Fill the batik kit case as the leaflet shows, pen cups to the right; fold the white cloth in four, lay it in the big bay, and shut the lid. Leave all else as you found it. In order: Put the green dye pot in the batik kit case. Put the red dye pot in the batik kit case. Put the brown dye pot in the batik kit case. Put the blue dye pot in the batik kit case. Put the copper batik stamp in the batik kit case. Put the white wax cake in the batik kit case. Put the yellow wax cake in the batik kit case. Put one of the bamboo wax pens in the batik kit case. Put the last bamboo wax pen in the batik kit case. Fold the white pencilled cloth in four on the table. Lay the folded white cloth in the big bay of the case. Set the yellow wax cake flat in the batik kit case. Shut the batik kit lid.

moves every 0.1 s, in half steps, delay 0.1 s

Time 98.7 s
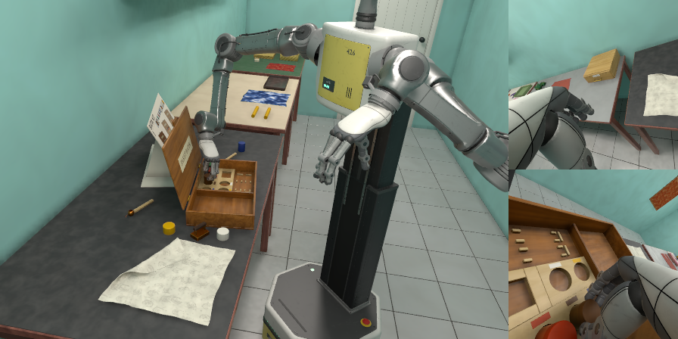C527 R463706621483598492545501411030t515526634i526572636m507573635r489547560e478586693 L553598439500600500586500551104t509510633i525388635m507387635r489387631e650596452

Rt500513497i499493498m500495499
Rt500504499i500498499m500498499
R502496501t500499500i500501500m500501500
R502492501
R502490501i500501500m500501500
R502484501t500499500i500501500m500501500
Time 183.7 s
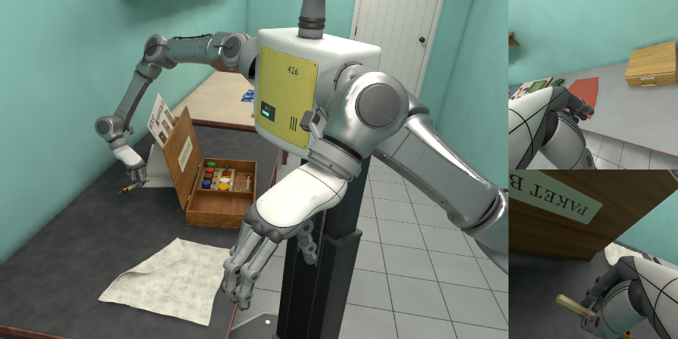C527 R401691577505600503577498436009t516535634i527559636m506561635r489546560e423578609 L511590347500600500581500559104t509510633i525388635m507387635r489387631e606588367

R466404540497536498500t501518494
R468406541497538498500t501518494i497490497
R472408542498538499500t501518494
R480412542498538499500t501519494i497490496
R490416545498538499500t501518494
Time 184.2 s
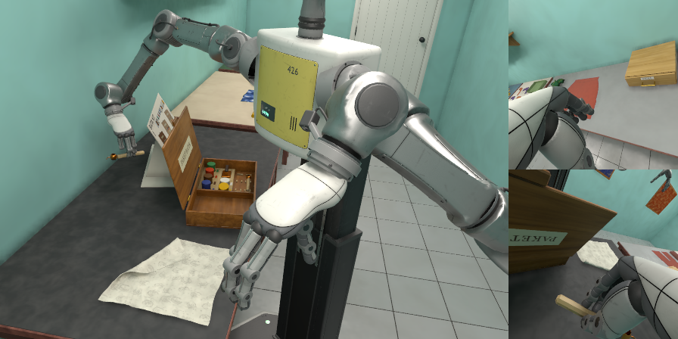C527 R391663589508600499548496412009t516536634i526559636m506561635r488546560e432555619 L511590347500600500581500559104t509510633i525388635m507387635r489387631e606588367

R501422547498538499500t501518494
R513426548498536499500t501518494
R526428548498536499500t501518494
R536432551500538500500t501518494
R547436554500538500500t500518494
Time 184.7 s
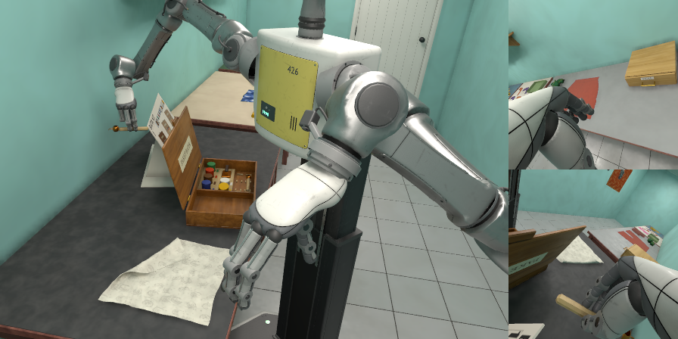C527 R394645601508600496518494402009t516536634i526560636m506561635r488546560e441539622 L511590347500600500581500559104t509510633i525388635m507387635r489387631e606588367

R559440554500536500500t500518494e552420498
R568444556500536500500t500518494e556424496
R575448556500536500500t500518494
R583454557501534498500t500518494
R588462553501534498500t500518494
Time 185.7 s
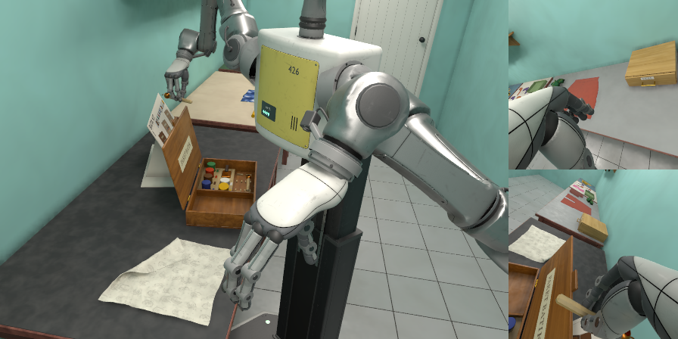C527 R436625628504600493451496413009t516536634i526560636m506561635r488546560e468504618 L511590347500600500581500559104t509510633i525388635m507387635r489387631e606588367

R580528522501536498500t499518494e478506496
R577540515501536498500t499518494e454524500
R577554509501536498500t499518494e443544508
R575564505501536498500t499518494e438566518
R571574500501536498500t499518494e439586526
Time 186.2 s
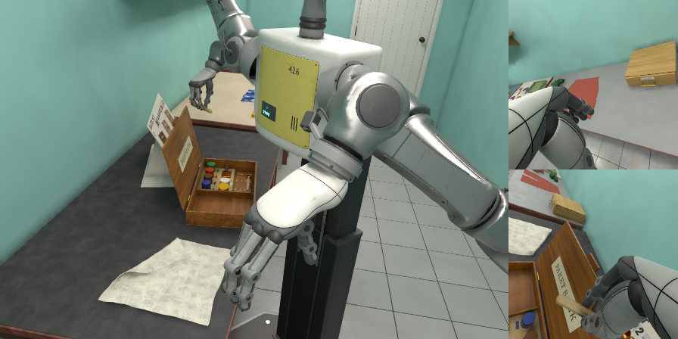C527 R457635633502600492424496435009t516536634i526560636m506561635r488546560e461509618 L511590347500600500581500559104t509510633i525388635m507387635r489387631e606588367

R568582495501536498500t499518494i498490497e443606531
R564588489501534498500t499518494e457616535
R561592484501532498500t499518494e479618537
R558592482501532498500t499518494e491622534
R558592482501532498500t499518494
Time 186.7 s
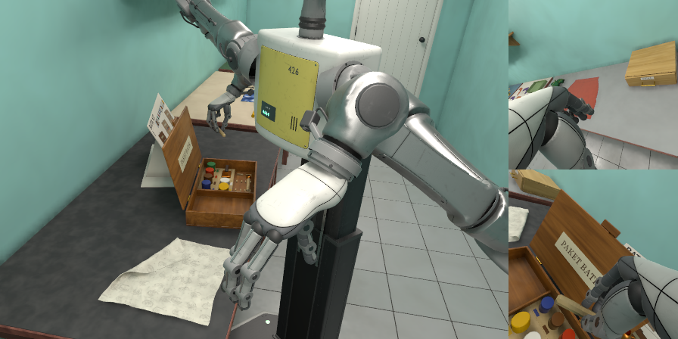C527 R474658630500600492407497463009t516536634i526560637m506561635r488546560e448538627 L511590347500600500581500559104t509510633i525388635m507387635r489387631e606588367

R549594480503528500500t499518494
R551596484503530500500t499518494
R549596483500530500500t498518494
R545596482500528500500t498518494
R542598482500524500500t498518494
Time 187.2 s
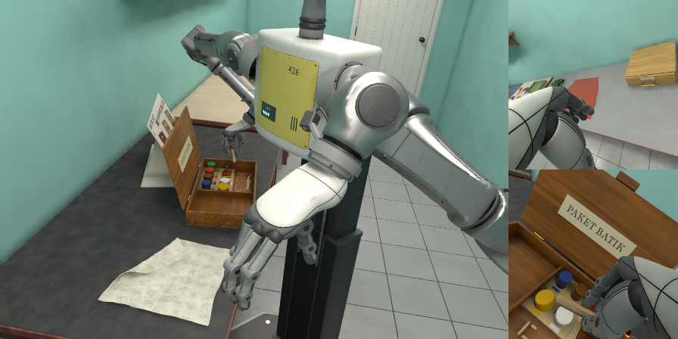C527 R489684626499600493400498491009t516536634i526560637m506561635r488546560e452573633 L511590347500600500581500559104t509510633i525388635m507387635r489387631e606588367

R535598484500522500500t498518494
R521590489503514500500t498518494e525588484
R506576495502508501500t498518494e515566481
R495554496t498518494
R494534498500500500500t498518494
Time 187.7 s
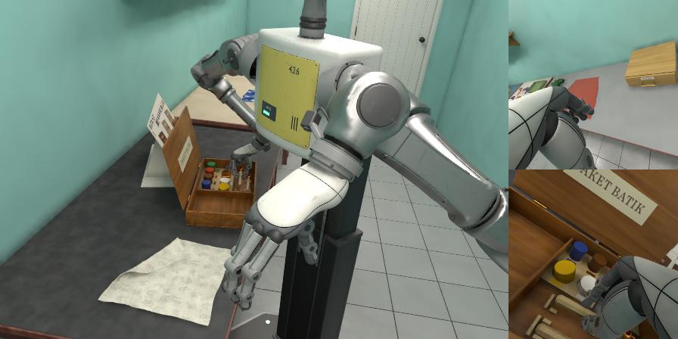C527 R496708623497600494400498506009t516536634i526560637m506561635r488546560e461600630 L512590347500600500581500559104t509510633i525388635m507387635r489387631e606588367

R496518499t498518494
R498506499t498518494
Rt498518494
Rt498518494
Rt498518494
Rt498518494
Rt497518494
R499500502t497518494
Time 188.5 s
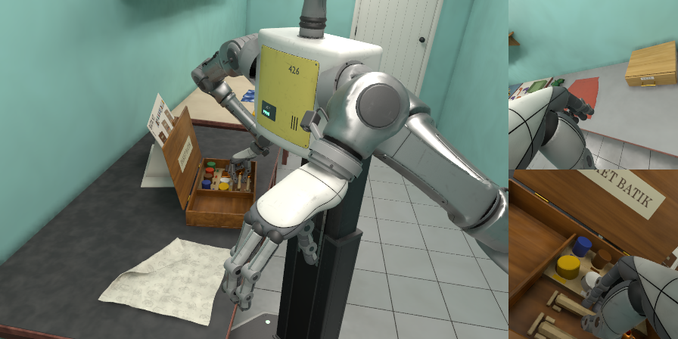C527 R495711623498600494400498506009t516536634i526560637m506561635r488546560e461602630 L511590347500600500581500559104t509510633i525388635m507387635r489387631e606588367

Rt497518494
Rt497518494
R502500501t497518494m500494497
Rt497518494
Rt497518494
R502502501500502500500t497518494
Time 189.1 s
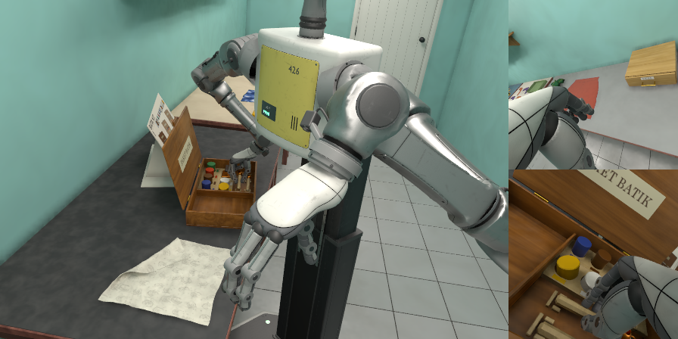C527 R495711623498600494400498506009t516536634i526560637m507561635r488546560e461602630 L511590347500600500581500559104t509510633i525388635m507387635r489387631e606588367

R502504501500504500500t497518494
R500506500t497518494
R500506500t497518494
R502506501t497518494
R502504501t497518494
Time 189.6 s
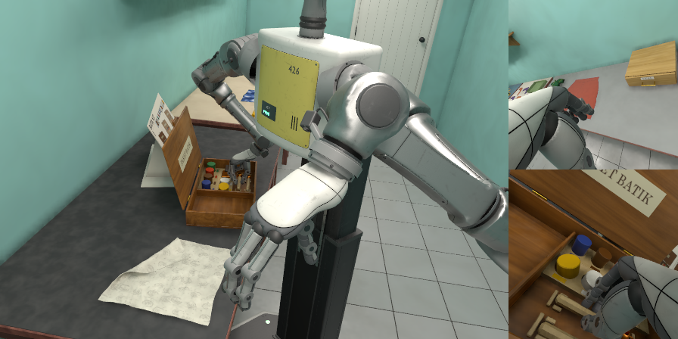C527 R495712623498600494400498507009t516536634i526559637m507561635r488546560e461602629 L511590347500600500581500559104t509510633i525388635m507387635r489387631e606588367

R502502501t497518494
Rt497518494
Rt497518494
Rt497518494
Rt498509497i499495498m500497498
Rt500499500i500499500m500499500
Ri500501500m500501500
hold
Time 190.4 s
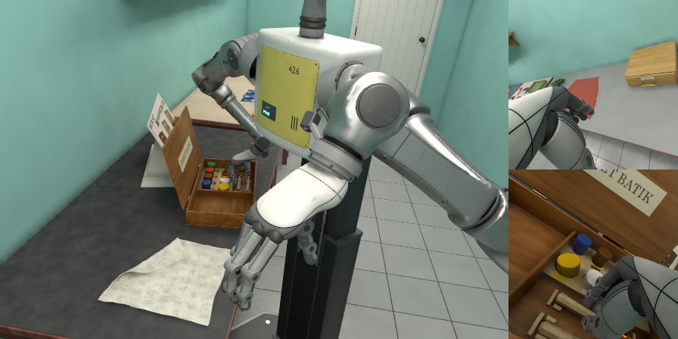C527 R495712623498600494400498507010t516535634i526560637m507562635r488546560e462603629 L511590347500600500581500559104t509510633i525388635m507387635r489387631e606588367

Rt500500499i500501500m500501500
Rt500499500i500501500m500501500
Rt499495500i500506500m500505500r500500501
Rt499496500i499507499r500498505
Rt500498500i499507499m500504500r501497507
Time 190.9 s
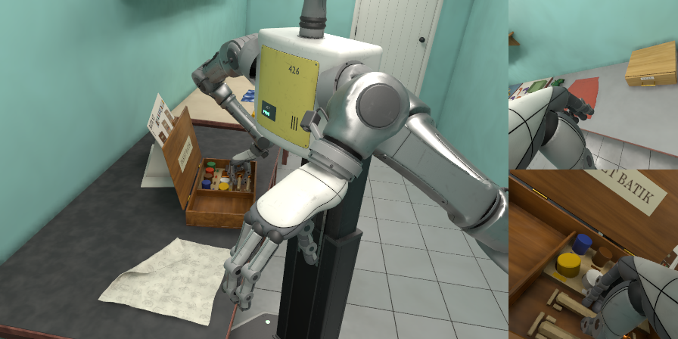C527 R495713623498600494400498507015t516532634i526563637m507564635r488546560e462603629 L511590347500600500581500559104t509510633i525388635m507387635r489387631e606588367

Rt500501500i499503499m500504500r501498507
R502498501t500503500r500499506
R502490501m500503501r500500504
R503476502
R505462504t500501500m500500501r500500501
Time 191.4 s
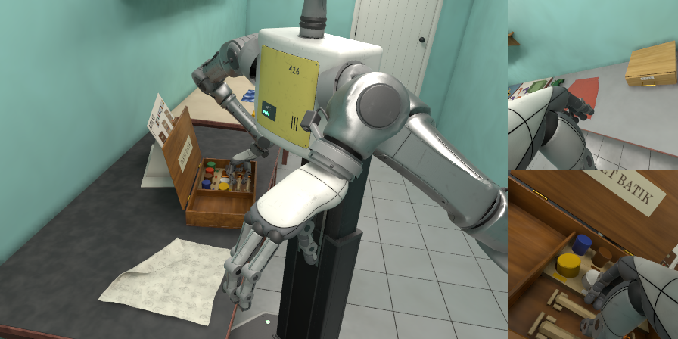C527 R495712623498600494400498507021t515532634i525569635m507569635r489543570e461602630 L512590347500600500581500559104t509510633i525388635m507387635r489387631e606588367

R502450504m500499500
R502444504i500499500
R502450504e487466507
R500466503
R502482501
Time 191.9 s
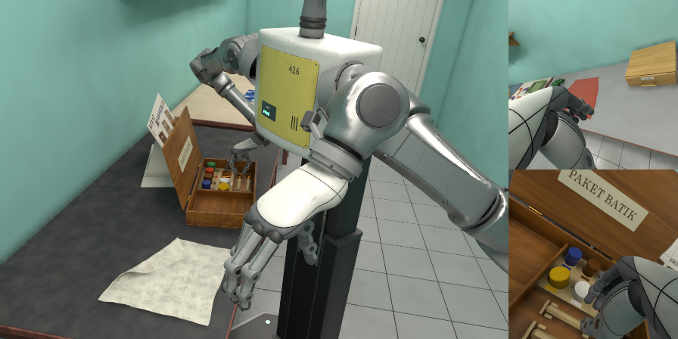C527 R496699624498600494400498507020t516533634i525568635m507569636r489543571e459593632 L512590347500600500581500559104t509510633i525388635m507387635r489387631e606588367

hold
R502498501
hold
hold
R500490500
R500478497500496500500
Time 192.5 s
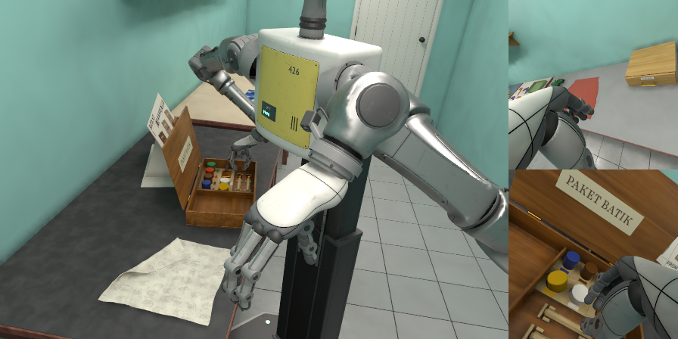C527 R496696624498600494400498507019t516533634i525568635m507569636r489543571e458591633 L511590347500600500581500559104t509510633i525388635m507387635r489387631e606588367

R497468485500488500500
R492462471500480500500
R488464463499474502500
R488472457499470502500
R489482459498470499500
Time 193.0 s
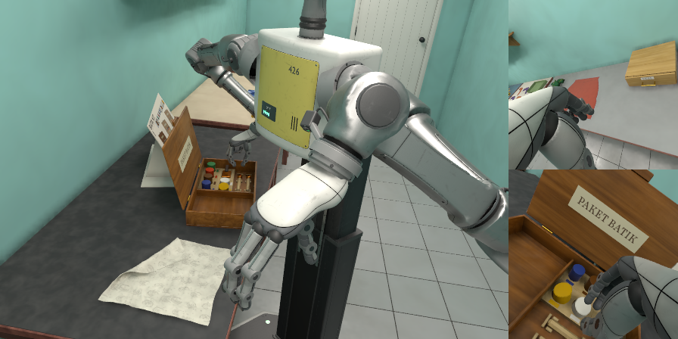C527 R494688618498600494400498494019t516533634i525568635m507569636r489543571e455584633 L511590347500600500581500559104t509510633i525388635m507387635r489387631e606588367

R490490464498474499500
R493494477497482500500
R497496488499488502500
R501498496
R501500498
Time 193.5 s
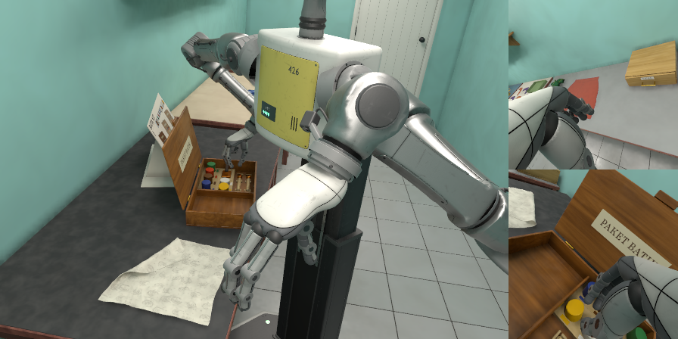C527 R491685610500600494404498473019t516533634i525568635m507569636r489543571e452579632 L511590347500600500581500559104t509510633i525388635m507387635r489387631e606588367

hold
hold
hold
B496502494
B490506483
B484511471
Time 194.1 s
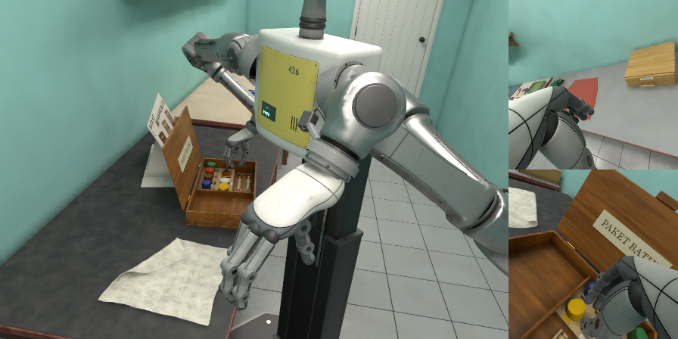C527 R493685610500600494403498474019t516533634i525568635m507569636r489543571e453579633 L510590347500600500582499558104t509510633i525388635m507387635r489387631e606588367

B478516461
B471520451
B466524442
B463527434
R501498498500500500500 B460530428
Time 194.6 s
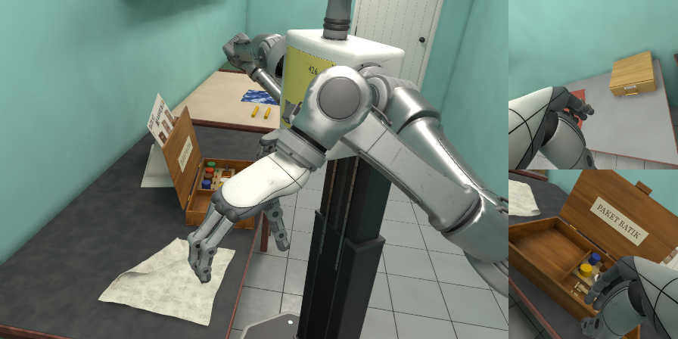C527 R530685618499600494400498492019t516533634i525568635m507569636r489543571e490579646 L500590357500600500591500542104t509510633i525388635m507387635r489387631e598588359

B458531425
B457532423
B457532423
B458531424
B460530428
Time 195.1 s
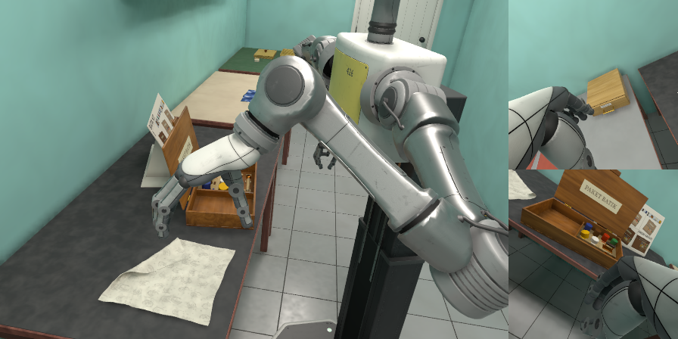C527 R596685615497600494403498523019t516533634i525568635m507569636r489543571e572579654 L485590376500600500599500512104t509510633i525388635m507387635r489387631e577588347

B463527434
B467524441
B472520450
B477516461
B483511472
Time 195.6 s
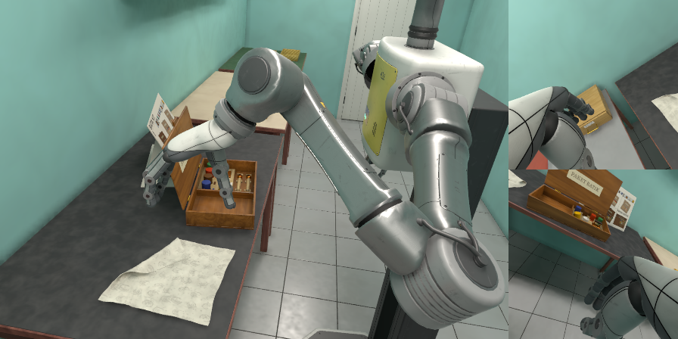C527 R635685602495600495409498542019t516533634i525568635m507569636r489543571e616579646 L480590389500600500600500492104t509510633i525388635m507387635r489387631e565588344

B490506483
hold
hold
hold
hold
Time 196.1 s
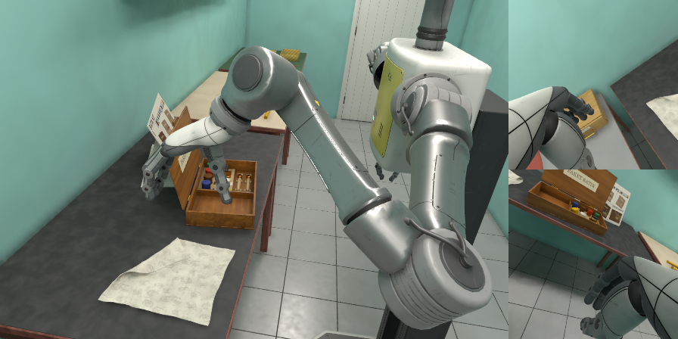C527 R643685599496600495411498546019t516533634i525568635m507569636r489543571e629579643 L479590393500600500599500488104t509510633i525388635m507387635r489387631e562588344

hold
hold
hold
hold
hold
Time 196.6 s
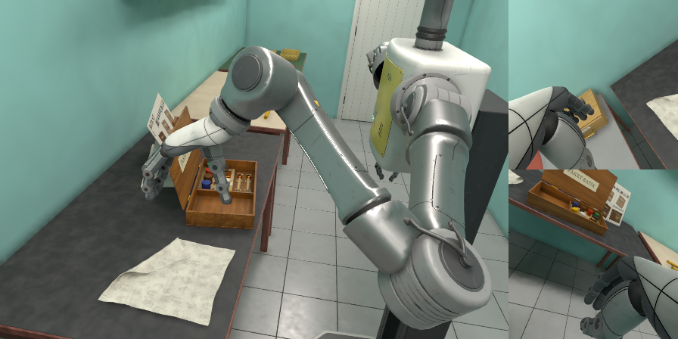C527 R643685599496600495411498546019t516533634i525568635m507569636r489543571e629579643 L479590393500600500599500488104t509510633i525388635m507387635r489387631e562588344

R500500500
R493504492496500502500
R479512478488500506500
R458522460475498509500
R436530440465496513500
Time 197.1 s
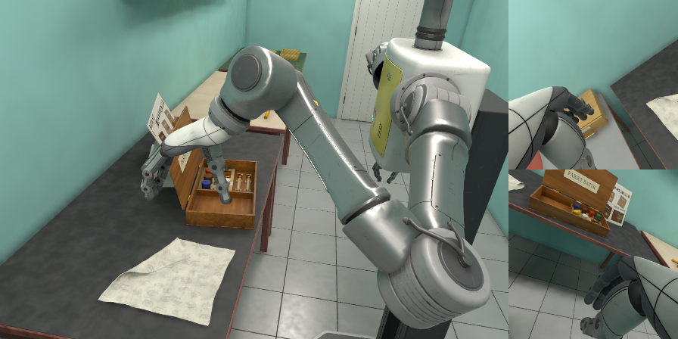C527 R639687595493599489411499546019t516533634i525568635m507569636r489543571e629580643 L479590393500600500599500488104t509510633i525388635m507387635r489387631e562588344

R418534420454494517500
R402532401444488517500e461542498
R392526385436482514500e447546497
R386516373431476510500e438548495
R388504364429468503500
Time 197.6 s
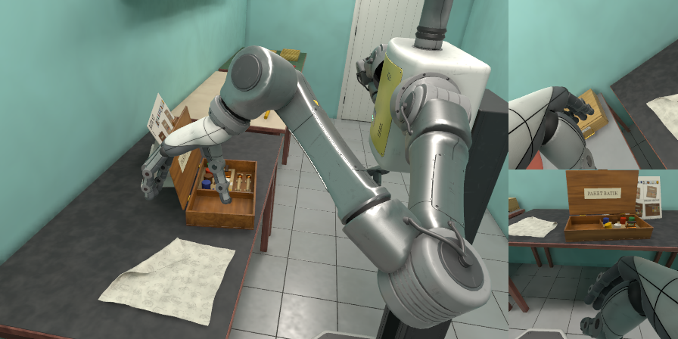C527 R610695564486576436405508531019t516533634i525568635m507569636r489543571e617593641 L479590393500600500599500488104t509510633i525388635m507387635r489387631e562588344

R396492360431458497500
R408486365441448492500
R420484374453438486500e398540478
R430486392468432480500e388530474
R434494413489430479500e379520469
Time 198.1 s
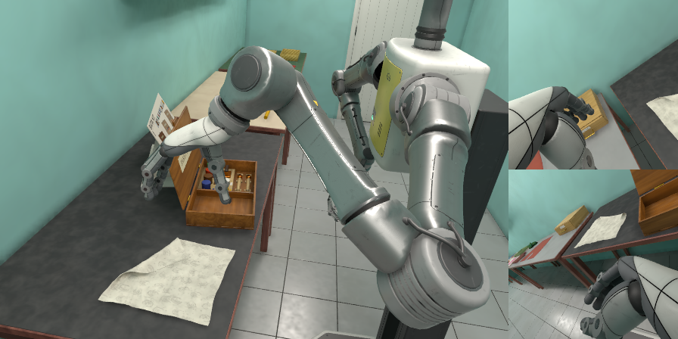C527 R589691530526537411404521481019t516533634i525568635m507569636r489543571e597603638 L478590393500600500599500488104t509510633i525388635m507387635r489387631e562588343

R429504435510432480500e373510462
R420512456529440485500e371498458
R404518473546450493500e371486450
R383518487559462503500e375476446
R358512496567476514500e382466441
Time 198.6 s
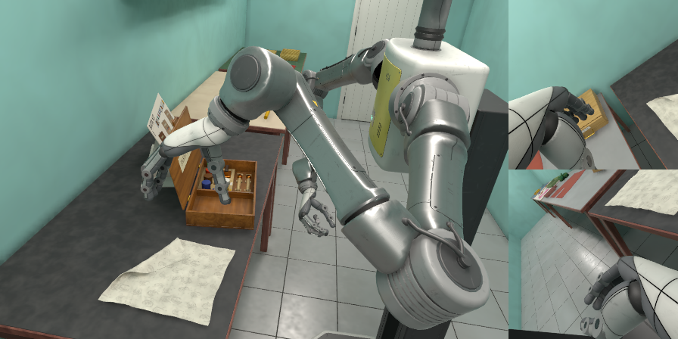C527 R568694518573544448432545442019t516533634i525568635m507569636r489543571e563605627 L478590393500600500599500488104t509510633i525388635m507387635r489387631e562588343

R344498498567492527500e393460439
R334480498563504536500e401452438
R330462494555514543500e411448438
R333444489547520547500e420444437
R344430485537522550500e433448440
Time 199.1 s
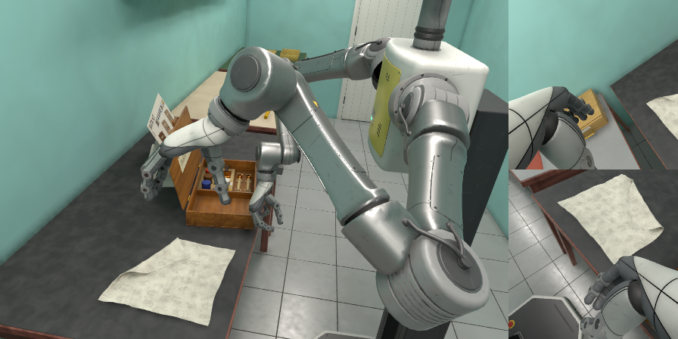C527 R523691518554583485417549473019t516533634i525568635m507569636r489543571e534593610 L478590393500600500599500488104t509510633i525388635m507387635r489387631e562588343

R364422483527522549500e445450447
R387420483518522545500e456456453
R410428483512520540500e467466461
R433440486508514532500e475472468
R459458488504510521500e483482476
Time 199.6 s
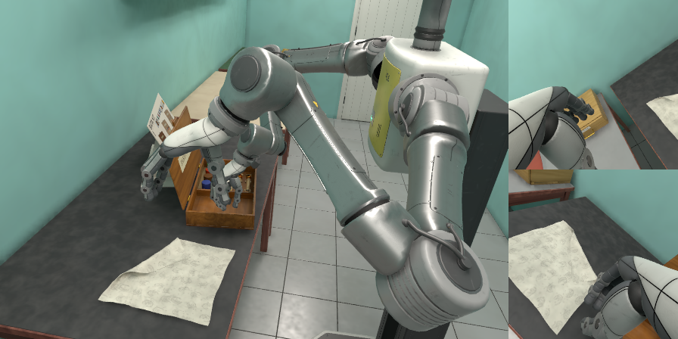C527 R488672513515599496401515499019t516533634i525568635m507569636r489543571e520580597 L478590393500600500599500488104t509510633i525388635m507387635r489387631e562588343

R481476495501506511500e491490488
Re497496495
hold
R503500502
hold
hold
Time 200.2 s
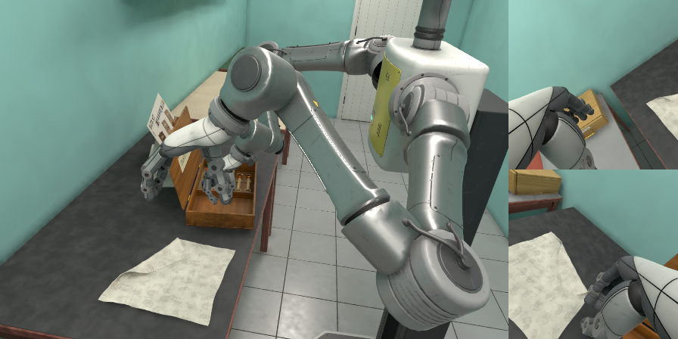C527 R483667512508600497400508502019t516533634i525568635m507569636r489543571e518577593 L478590393500600500599500488104t509510633i525388635m507387635r489387631e562588343

hold
hold
R505498504
hold
R503498502
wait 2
R502502501 L503502502
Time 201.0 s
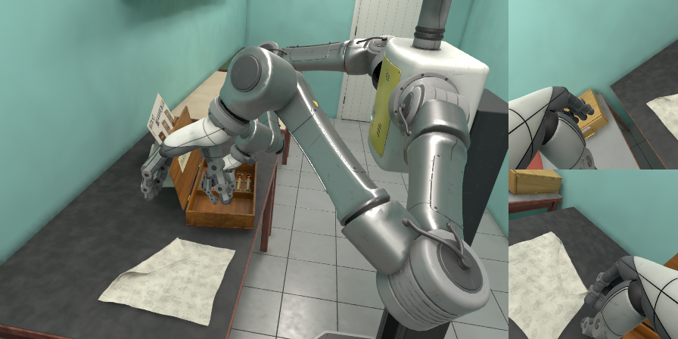C527 R483667512508600497400508502019t516533634i525568635m507569636r489543571e518577594 L478590393500600500599500488104t509510633i525388635m507387635r489387631e562588343

R502512501e498516499 L503512502e496514502
R503528502e498530499 L503526502e494530501
R503540502e498542499 L503538502e496542502
R502548501e500550497 L502548501e500546503
R502546501e500546497 L503546502e502544501
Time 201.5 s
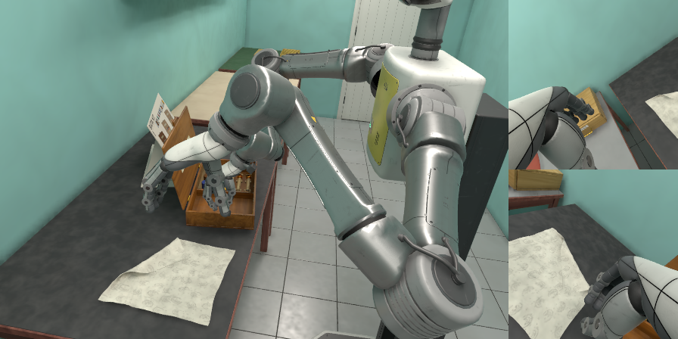C527 R483675512508600497400508502019t516533634i525568635m507569636r489543571e518583594 L478597393500600500599500488104t509510633i525388635m507387635r489387631e562594344

R504542501e500544497 L506542502e499542502
R504538501e498542499 L504538501e497540500
R503538502e498542499 L503536502e494540501
R502540501e498542499 L503538502e494542501
R502544501e500544497 L503542502e497544500
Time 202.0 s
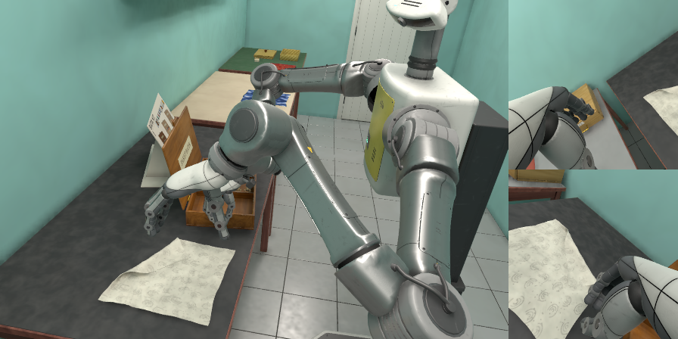C527 R483688512508600497400508502019t516533634i525568635m507569636r489543571e518597593 L479611393500600500599500488104t509510633i525388635m507387635r489387631e563608344

R502540501e498542499 L503540502e497542500
R503540502e500544500 L503540502e496542502
R503536502e500540500 L503536502e496540502
R503528502e498530499 L503526502e494532501
R502512501e497516500 L503512502e493518499
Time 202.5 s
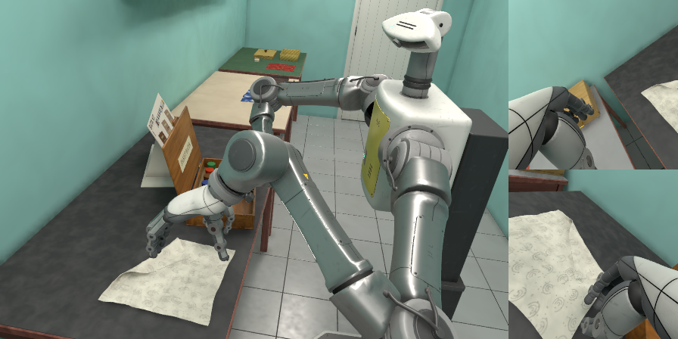C527 R484698512508600497400508502019t516533634i525568635m507569636r489543571e518607593 L479621393500600500599500488104t509510633i525388635m507387635r489387631e563617344

R502502501e498508499
Re498498499
hold
hold
hold
Li499500500m500503500
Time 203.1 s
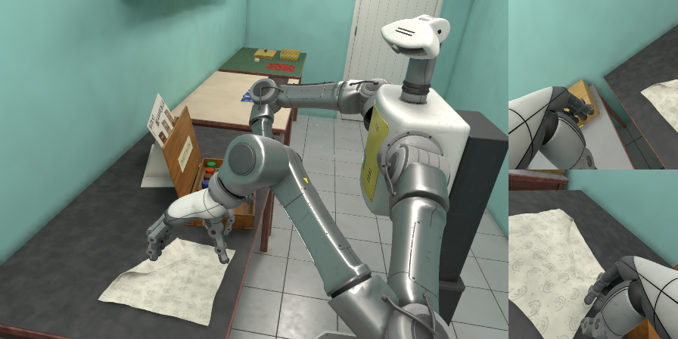C527 R483699512508600497400508502019t516533634i525568635m507569636r489543571e518608594 L479622393500600500599500488104t509510633i525388635m507387635r489387631e562619343

Li497500500m499521497r499514501
Li494500500m499551481r499542493
Li493500500m500558455r500565465
Lm501540452r501551445
Lm501514467r502525454
hold
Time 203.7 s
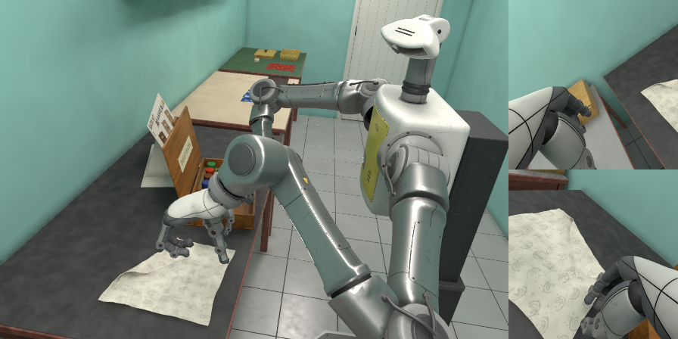C527 R483699512508600497400508502019t516533634i525568635m507569636r489543571e518608594 L479622393500600500599500488074t509510633i517389635m506452588r489456587e562620343

Lm500500496r501501493
Lm500500498r500499495
Rt499498501i500504501m500498499
Rt498487502i499517503m499488489
Rt496473502i498532502m499478469
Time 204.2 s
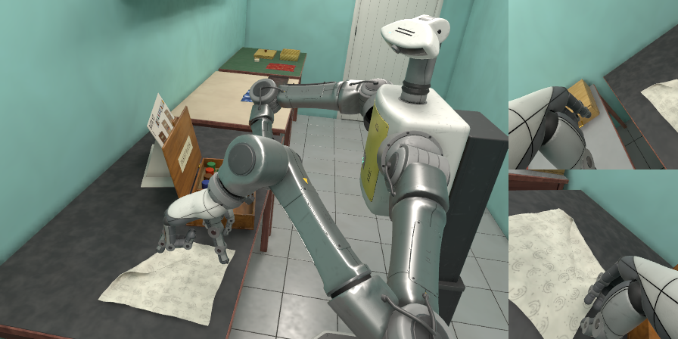C527 R483699512508600497400508502020t516532634i525568636m507568635r489543571e518609594 L479622393500600500599500488073t509510633i517389635m506453580r489456572e562620343

Rt495468500i495536499m499483457
Rt496470497i495527496m501493460
Ri493513496
Rm501500491
Rm500499497
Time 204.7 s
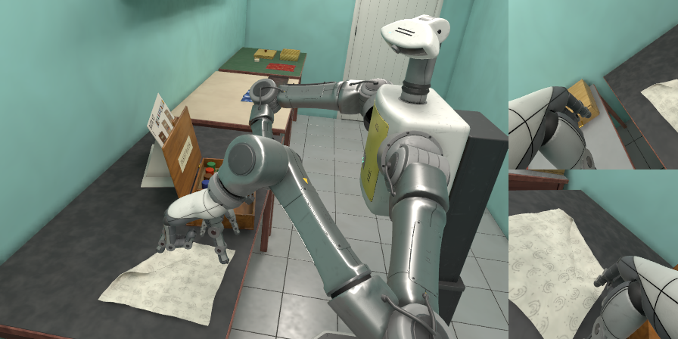C527 R483699512508600497400508502070t509493634i519611635m506548584r489543571e518609594 L479622393500600500599500488073t509510633i517389635m506453580r489456572e562620343

hold
Rt501505500i500492501m500500499 L500502503t501495501i500503501
R502496501t501508501i500489502 L497514508t501492501i499507501
R502492501t501510500i500487501 L489534514t502489500i500510500
R502490501t502510500i500489500 L480560522501502498500t502490500i500510500
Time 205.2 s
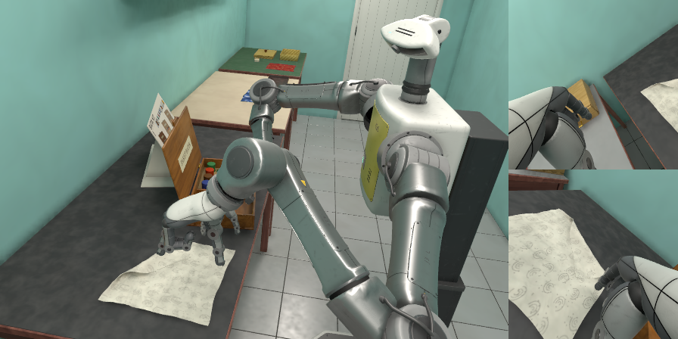C527 R483699512508600497400508502062t510497634i516603635m507547580r489543571e518608594 L478624394500600500599500488064t510504634i516395636m506453580r489456572e562620344

R503486502t502510500i500489500 L472578529501504498500t502490500i500509500
R504482501499502502500t502510500i500490500 L469590537t502490500i500509500
R506482499500504503500t502511500i500489500 L472596542502502501500t502490500i500510500
R507490498502506504500t502511500i500490500 L480596548t502490500i500510499
R510500497502508504500t502510500i500495500 L488596554500502503500t502490500i500510500e491570541
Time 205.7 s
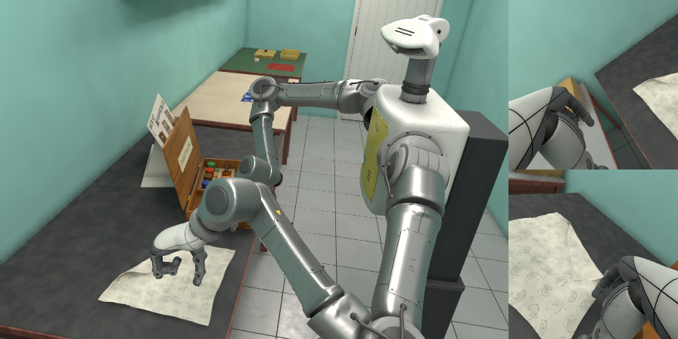C527 R484695512506600497400506504037t512513634i516585635m507547580r489543571e518607594 L470648403502600501599498486040t512488634i517411636m506453580r489456572e559632349

R512516494502510504500t499499500 L496594560499504502500t500498500i500503500r500500499e494572543
R513524493502510504500t500503500i501493499m500500498r500500499 L504590564t501489499i501511499m500500498r500500497
R512518494503510505500t500498500i500498500m500500499r500500501 L510588566t500502500i500502500m501500500r500501500
R511512496502510507500t501503500m500500501 L513586571t500499500i499501500m500500501r500500501
R508514496501510506500t500503500i500499500m500500501r500500501 L516582574499502502500t500499500i500502500m500500501
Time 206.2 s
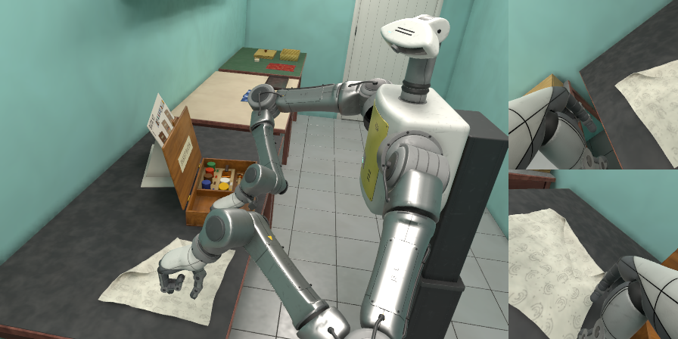C527 R486699510501600499401501514029t513518634i516579635m507547579r489543572e517614589 L469676421501600501599499484027t514480634i517420635m507453580r489457571e558653362

R507518498500506503500t501510499i501491499m500500498r500501497 L516580574t500498500i499499500
R506518499502502501500t500501500i500501500m500501500r500500499e497512488 L518580575t500499500i500499500
R504518501t500499500m500500501e497508490 L519580570500502503500
R503514500500502500500r500500502 L517578559
R503510500r500500501 L512568543
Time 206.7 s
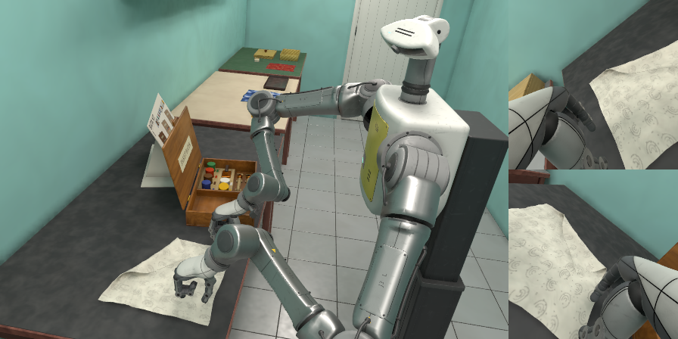C527 R487704510500600500402500518025t514522634i517579635m507547580r489543571e516617587 L473696438500600500598500482026t514478634i517420635m507453580r489456572e560666374

R502504501 L507548523
R502502501 L505526509
L503510502
hold
hold
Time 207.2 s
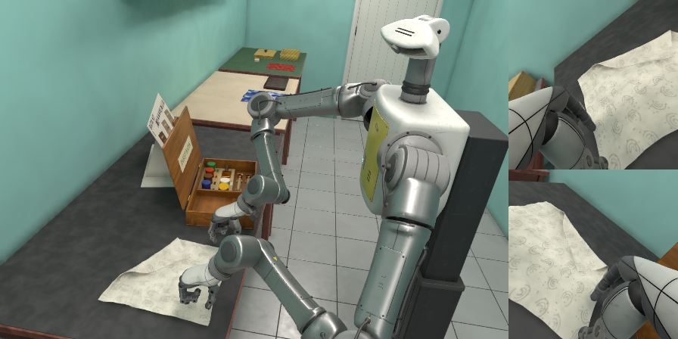C527 R487705509500600500402500518026t514521634i517580635m507547580r489543571e517619586 L474705443500600500598500482026t514478634i517420635m507453580r489456572e564671379

hold
hold
hold
L504496501
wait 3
R502506501 L502506501
R502516501 L502514501
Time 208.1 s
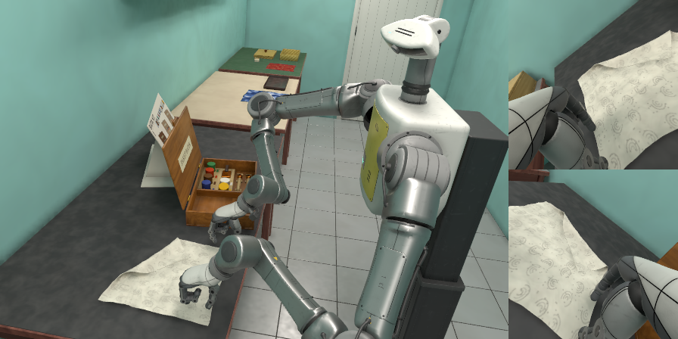C527 R487706510500600500402500518026t514521634i517580635m507547580r489543571e517619586 L474705443500600500598500482026t514478634i517420635m507453580r489456572e564671379

R502528501 L502528501
R503536502 L500536503
R504534501e503518492 L502534501
R502528501 L502528501499500502500
R502518501 L502520501
